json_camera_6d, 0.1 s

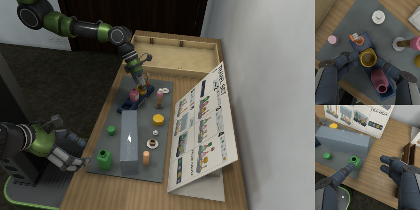R -213 133 592, 67 43 61, 33 57 -76, 55, tips 0 -37 146, 12 35 146, -12 35 146. L -75 -97 966, 17 56 81, 45 68 -58, 40, tips 0 29 145, 12 -27 146, -12 -29 146. Base. Camera 713, 5 -69 -72
{"right": {"position": [-0.213, 0.133, 0.592], "rotation": [0.668, -0.704, -0.241, 0.327, 0.568, -0.755], "gripper": 0.055, "thumb": [0.000, -0.037, 0.146], "index": [0.012, 0.035, 0.146], "middle": [-0.012, 0.035, 0.146]}, "left": {"position": [-0.075, -0.097, 0.966], "rotation": [0.875, -0.465, 0.136, 0.452, 0.681, -0.575], "gripper": 0.040, "thumb": [0.000, 0.029, 0.145], "index": [0.012, -0.027, 0.146], "middle": [-0.012, -0.029, 0.146]}, "base": [0.000, 0.000, 0.000]}

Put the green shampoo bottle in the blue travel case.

{"right": {"position": [-0.206, 0.134, 0.610], "rotation": [0.397, -0.895, 0.203, 0.653, 0.120, -0.748], "gripper": 0.055, "thumb": [0.000, -0.037, 0.146], "index": [0.012, 0.036, 0.147], "middle": [-0.012, 0.036, 0.146]}, "left": {"position": [-0.098, -0.164, 0.955], "rotation": [0.901, -0.431, 0.047, 0.344, 0.646, -0.681], "gripper": 0.042, "thumb": [0.000, 0.030, 0.145], "index": [0.012, -0.029, 0.146], "middle": [-0.012, -0.030, 0.146]}, "base": [0.000, 0.000, 0.000]}
